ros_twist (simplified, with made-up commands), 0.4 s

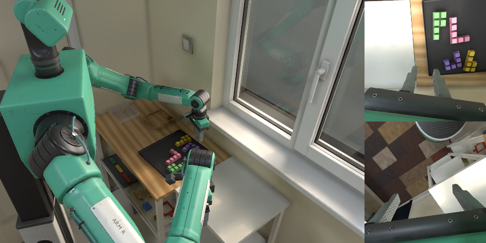R 440 -235 294, 0 0 -100, 0 100 0, 110. L 579 220 201, 0 0 -100, -18 98 0, 32. Base. Camera 232 -841 1129, 20 77 -60, 97 -25 0

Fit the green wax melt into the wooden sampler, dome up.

right_twist: {linear: {x: 0.000, y: 0.000, z: 0.000}, angular: {x: 0.00, y: 0.00, z: 0.00}}
right_gripper: {position: 0.110}
left_twist: {linear: {x: -0.121, y: 0.008, z: -0.189}, angular: {x: 0.00, y: -0.01, z: 0.26}}
left_gripper: {position: 0.032}
cmd_vel: {linear: {x: 0.000, y: 0.000}, angular: {z: 0.000}}
